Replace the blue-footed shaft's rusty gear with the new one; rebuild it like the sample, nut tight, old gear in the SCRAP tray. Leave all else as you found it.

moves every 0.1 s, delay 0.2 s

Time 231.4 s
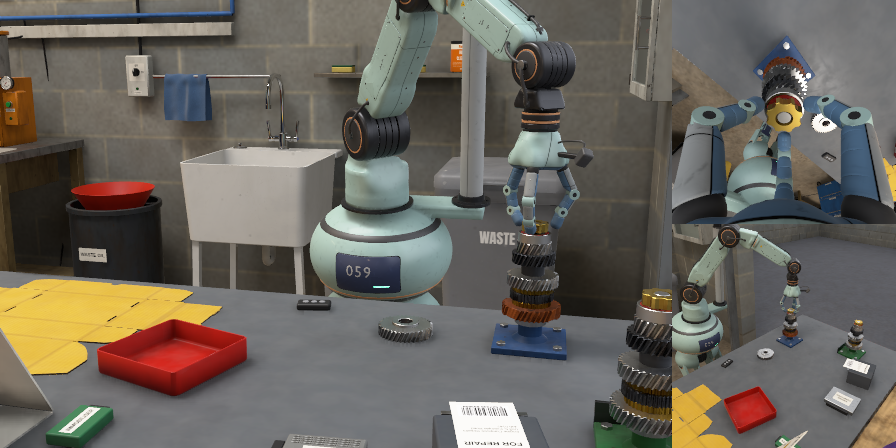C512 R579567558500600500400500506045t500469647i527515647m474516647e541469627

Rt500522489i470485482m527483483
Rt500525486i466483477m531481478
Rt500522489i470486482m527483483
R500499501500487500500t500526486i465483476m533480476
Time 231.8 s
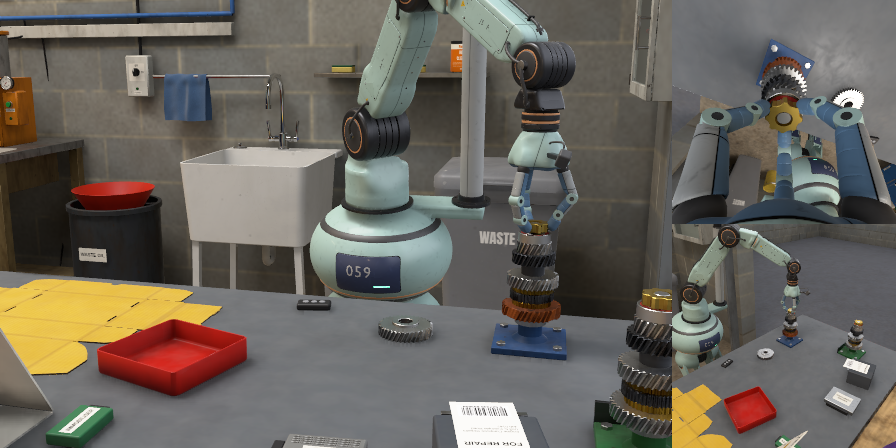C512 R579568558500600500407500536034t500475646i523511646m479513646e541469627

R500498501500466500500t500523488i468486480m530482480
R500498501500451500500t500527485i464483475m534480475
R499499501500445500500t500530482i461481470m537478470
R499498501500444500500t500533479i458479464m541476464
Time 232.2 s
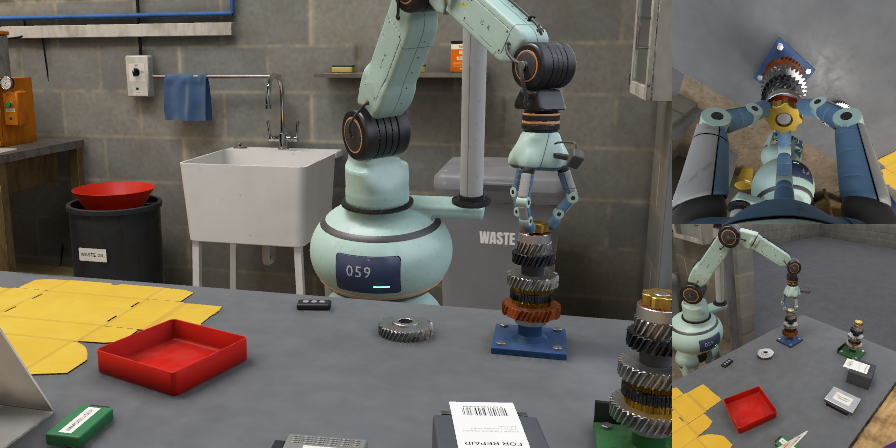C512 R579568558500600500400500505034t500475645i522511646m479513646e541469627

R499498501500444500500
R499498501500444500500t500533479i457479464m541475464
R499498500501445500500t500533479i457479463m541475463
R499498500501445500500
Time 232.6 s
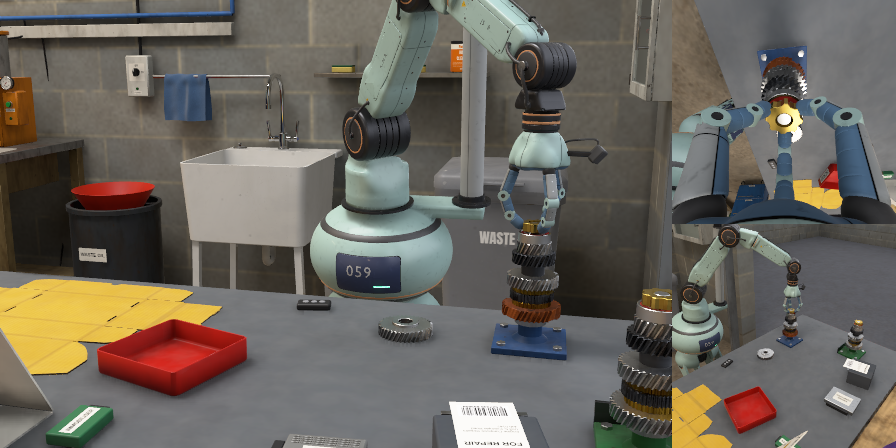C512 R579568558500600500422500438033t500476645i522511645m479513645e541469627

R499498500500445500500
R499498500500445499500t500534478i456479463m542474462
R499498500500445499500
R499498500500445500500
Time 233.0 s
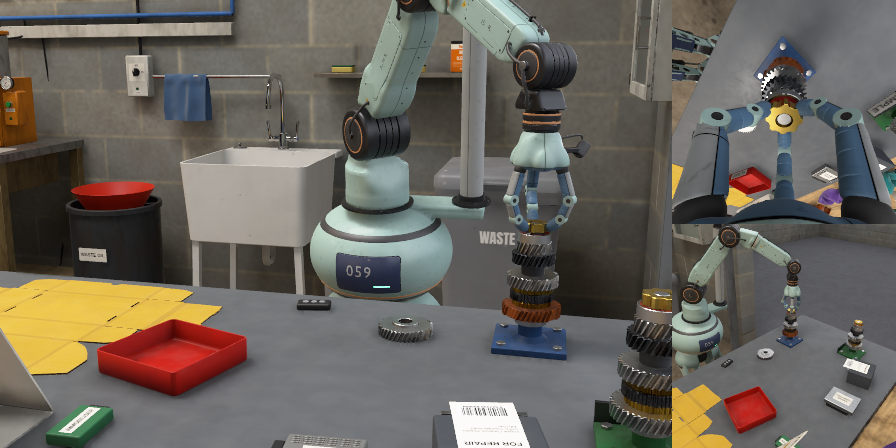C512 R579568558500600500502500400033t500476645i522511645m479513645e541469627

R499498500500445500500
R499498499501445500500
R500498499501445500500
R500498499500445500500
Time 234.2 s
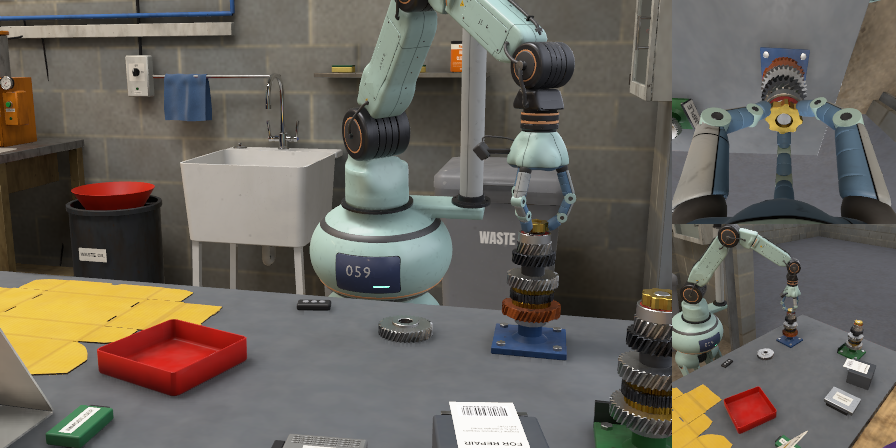C512 R579568558501600500561500579033t500476645i521512645m478513645e540469627

R501498500500445500500
R501498501500457501500t500518491i474488485m526485485
R501498501500478501500t500499500i500499500m501500500
R501498501500493500500t500498500i502501500m499501500
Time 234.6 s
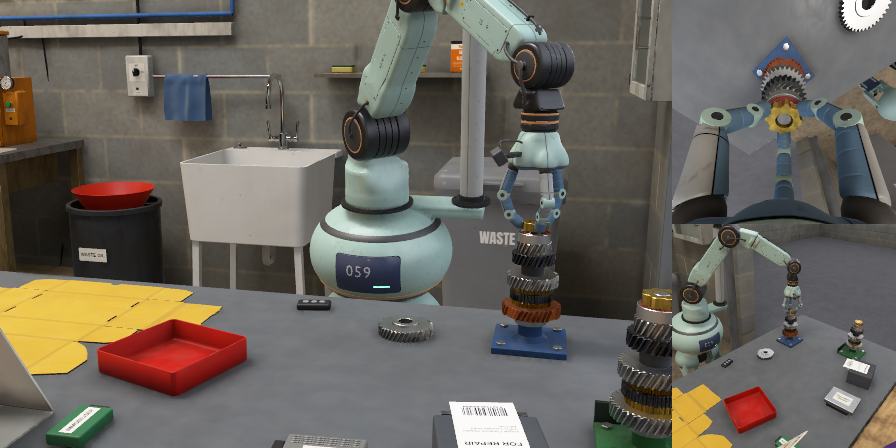C512 R579568558501600500494500600033t500476645i521512645m478513645e541469627

Rt500497500i503502500m497502500
Rt500494500i506504500m494504500
Rt500492501i507505500m493504500
Rt500493501
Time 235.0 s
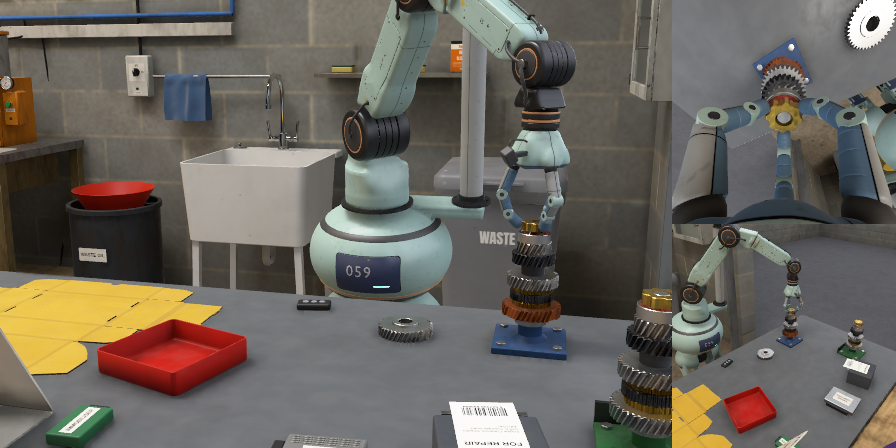C512 R579567558500600500475500597040t500472645i525513646m476514646e541469627

Rt500497501i503502500m498501500
R500500500500513500500
R500500500500537500500i500500501m500500501
R500500500500554500500
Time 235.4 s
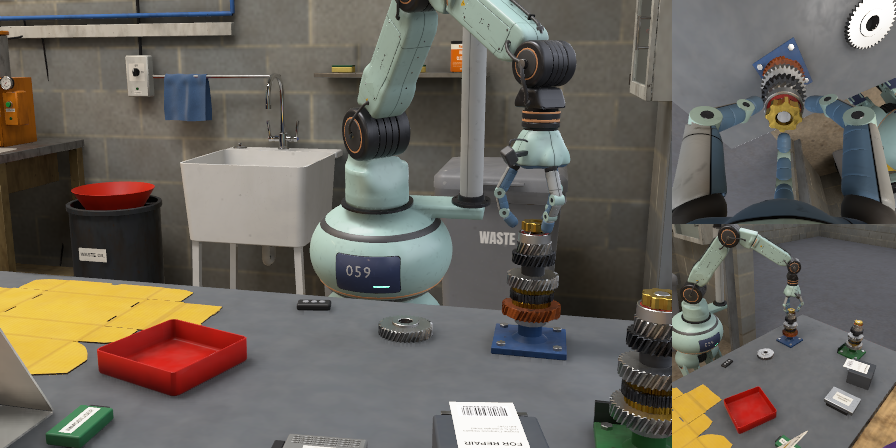C512 R579567558500600500477500597054t500465646i531518646m470517646e541469627

R500500500500558500500
R500500500500559500500
R500500500500560501500
R500500500500559501500
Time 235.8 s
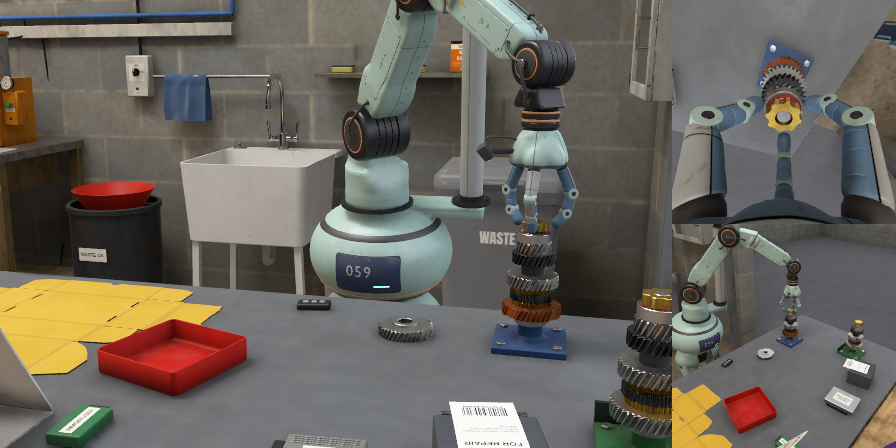C512 R579567558500600500541500591054t500465646i531518647m470518647e541469627

R500500500500559500500
R500500500500559500500
R499500500500559500500
R500500500500559500500
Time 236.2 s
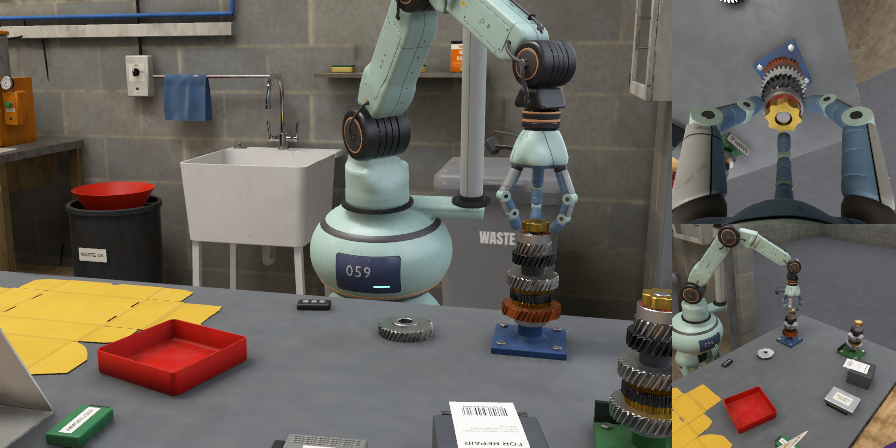C512 R579567558500600500597500525054t500465646i531518647m470518647e541469627

R500500500500559500500
R500500500500560500500
R500500500500560500500
R500500500500559500500
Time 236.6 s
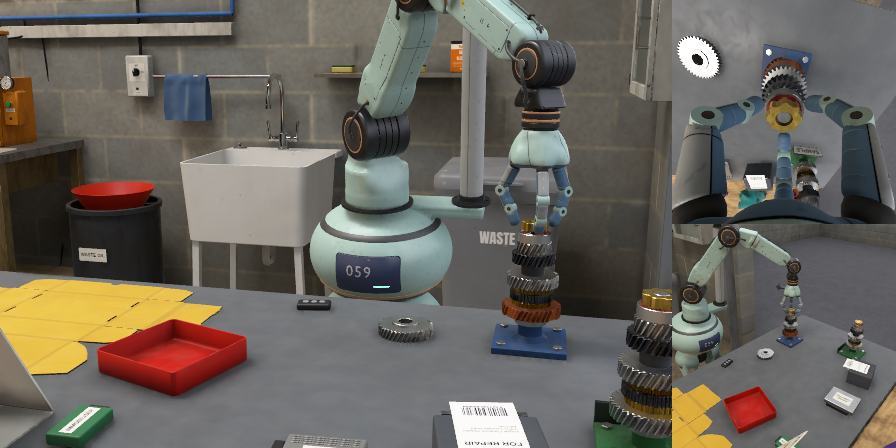C512 R579567558500600500581500442054t500465646i531518647m470518647e541469627

R500500500500559500500
R500500500500559500500
R500500500500560500500
R500500500500560501500
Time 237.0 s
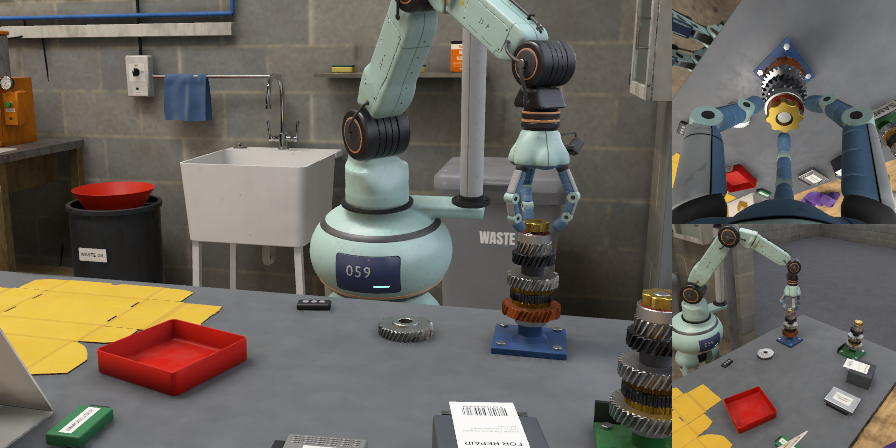C512 R579567558500600500495500400054t500465646i531518647m470518647e541469627

R500500500500559501500
R500500500499559500500
R500500500499559500500
R500500500500559500500t500511501i489494500m510494500
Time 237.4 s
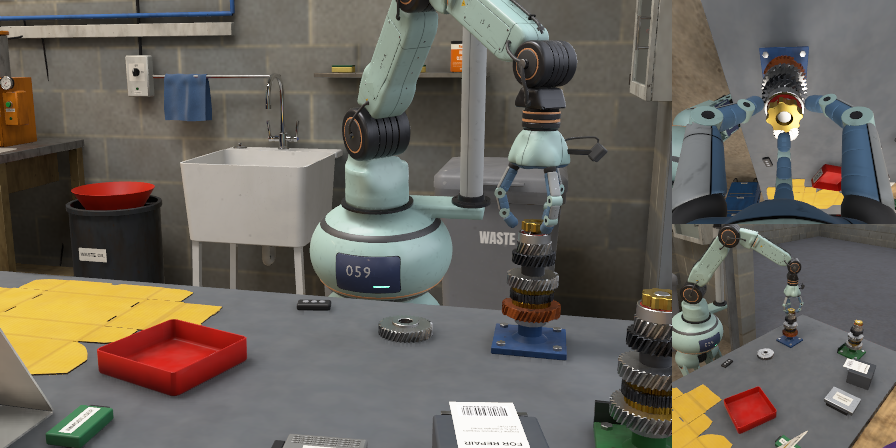C512 R579567558500600500419500441054t500465646i531518647m470518647e541469627

R500500500500559500500t500511501
R500500500500546500500t500504499i494496498m506496498
R500500500500522500500t500517493i478487489m523487489
R500500500500506500500t500520490i475487486m525486486
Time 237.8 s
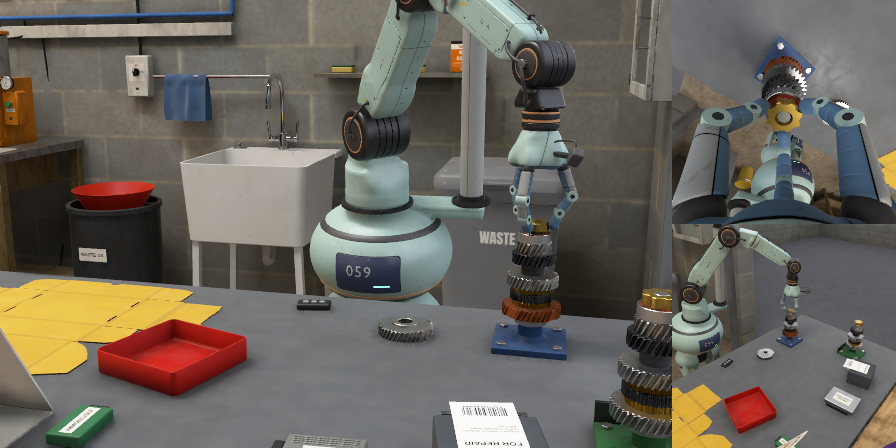C512 R579567558500600500401500514040t500473647i524514647m475514647e541469627

Rt500521491i475487487
Rt500525487i469483480m530483481
Rt500528485i465481476m533481477
Rt500531482i462479472m536479473
R499498499t500534480i459477468m539477469
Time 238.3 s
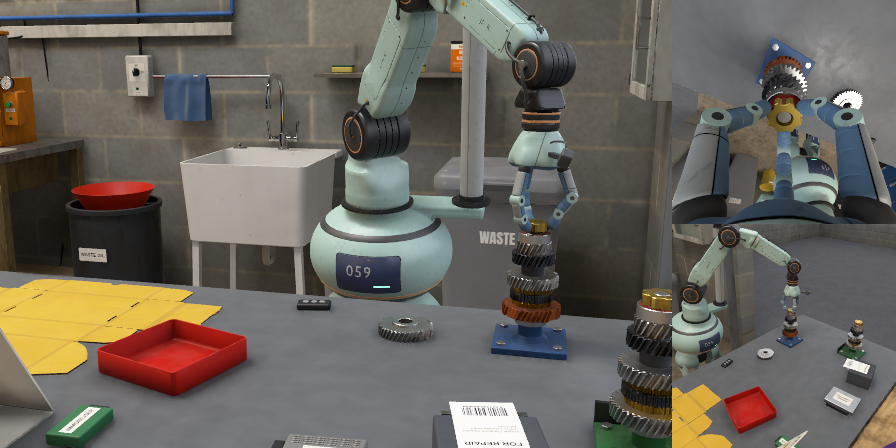C512 R579567558500600500406500534034t500475646i522512646m479512646e541469627

hold
Rt500533480i460477468m540478469
Rm540479469
Ri461477469
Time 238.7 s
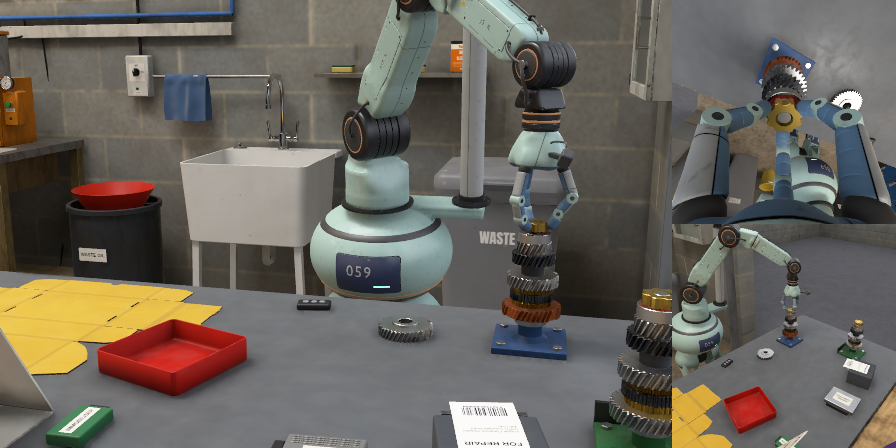C512 R579567558500600500406500533033t500475646i521513646m478511646e541469627

R499498500500497500500
R499498500500478500500
R499498500500457500500
R499497500500447500500
R499497500500446500500
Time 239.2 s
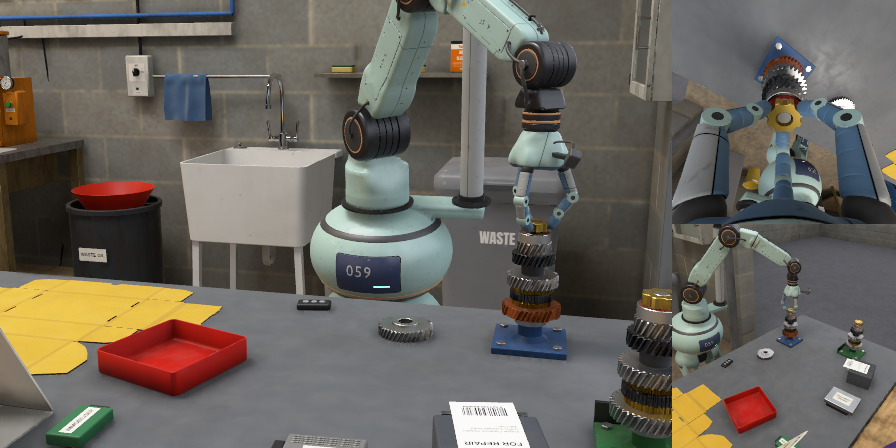C512 R579567558500600500402500521033t500475645i521513646m478511646e541469627

R500497500500445499500i462476469m541480469
R500497500500444499500
R500497500500445500500
R500497500500446500500
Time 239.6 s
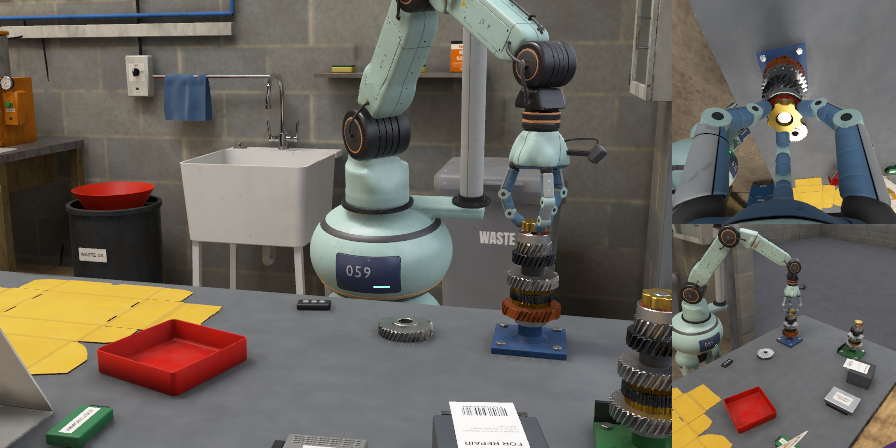C512 R579567558500600500423500436033t500475645i521513646m478511646e541469627

R500497499500446499500
R500497500500446499500
R500497500500445500500
R501497500501445500500i461475468m541480469
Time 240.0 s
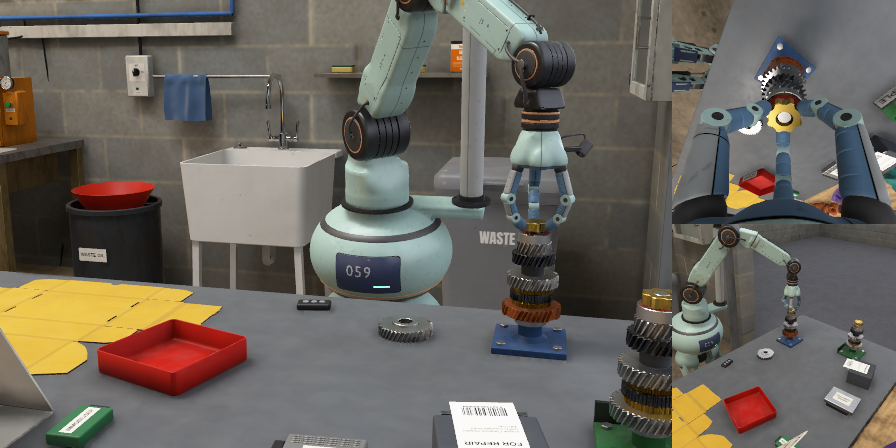C512 R579567558500600500493500400033t500475645i522513646m478511646e541469627

R501496500501446500500
R500496500500446500500
R501496500500446500500
R501496501500445500500
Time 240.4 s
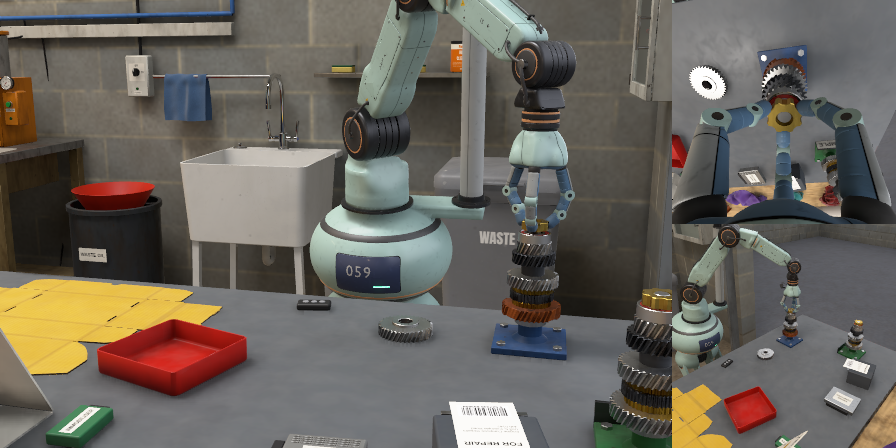C512 R579567558500600500567500426033t500475645i522512646m479511646e541469627

R500496501500446500500
R500496501500445500500
R500496501501445500500
R500496501501445500500
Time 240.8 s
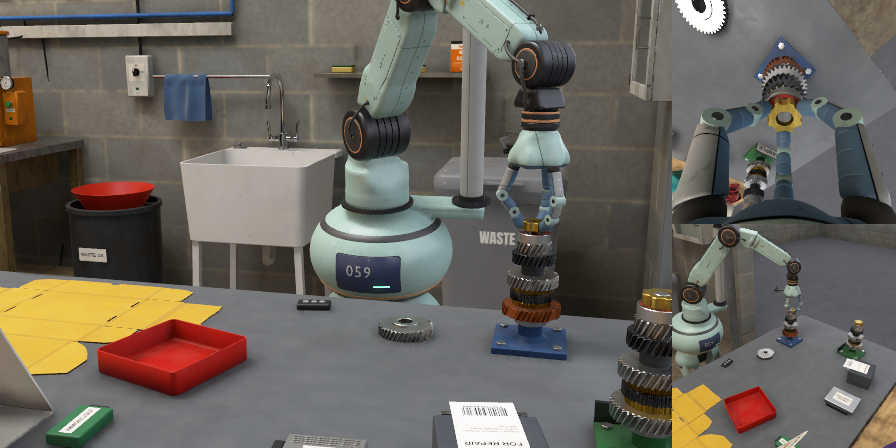C512 R579567558500600500600500498033t500475645i522512646m479511646e541468627

R500496501500446500500t500532481i461476468m540481469
R500496501499446500500
R500495501500445500500
R499495501500445500500
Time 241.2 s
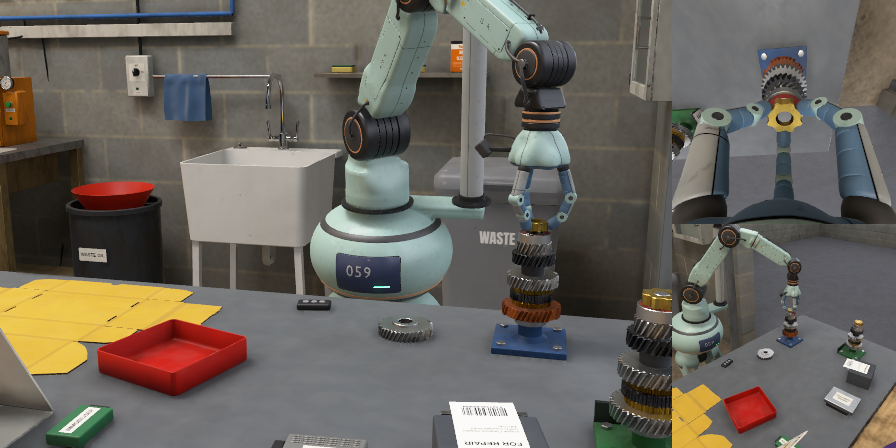C512 R579567558500600500570500571033t500475645i522512646m479512646e541469627

R499495501500446500500
R499495501500450500500
R499497501500468500500
Rt500533481i460475467m540479469
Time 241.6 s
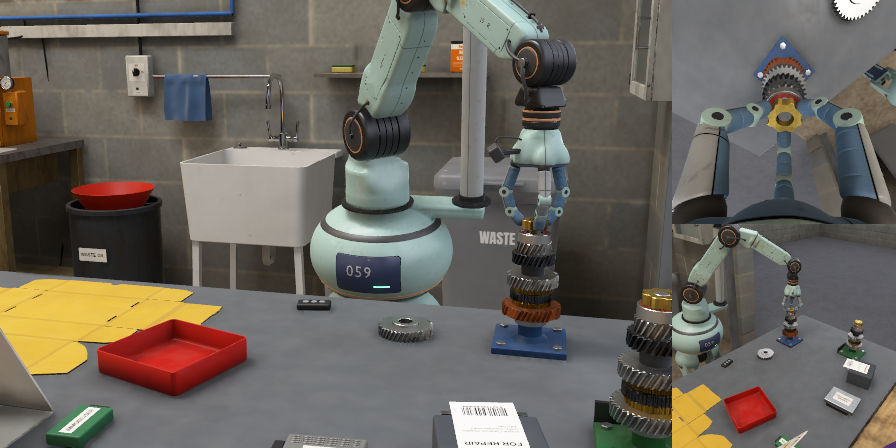C512 R579567558500600500507500600033t500476645i522512646m479512645e541469627

R500501500500498500500t500531483i462476470m538480472
Rt500531482i461476469m539480471
Ri462476470m538480472
Rt500526487i467479477m532484479
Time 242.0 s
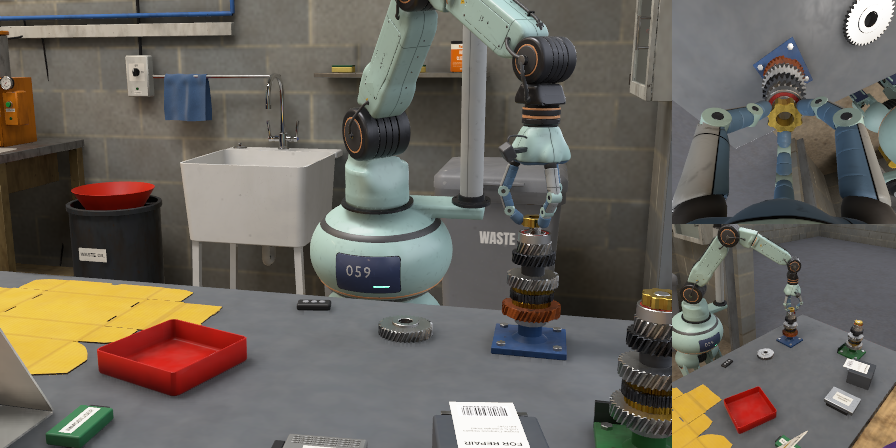C512 R579566558500600500478500598033t500476645i523512646m479512645e540468627

Rt500523489i469481480m530485482
R499496500
R499490500
R499485500t500525487i467480477m532484479
R500483501t500524489i469481480m530485482
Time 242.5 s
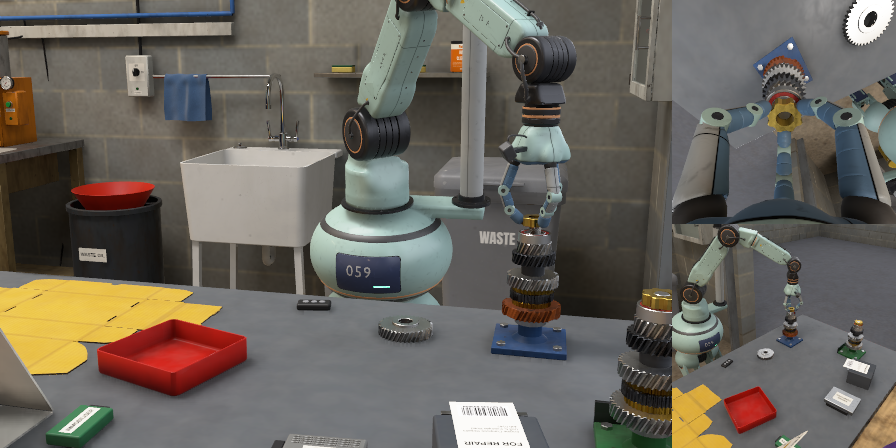C512 R579565558500600500478500598034t500475646i523512646m479512646e540468628

R501486500t500525488i468480478m531484480
Rt500528485i464478473m535482476
Rt500531482i461477469m537480472
Rt500532481i460477467m538479470
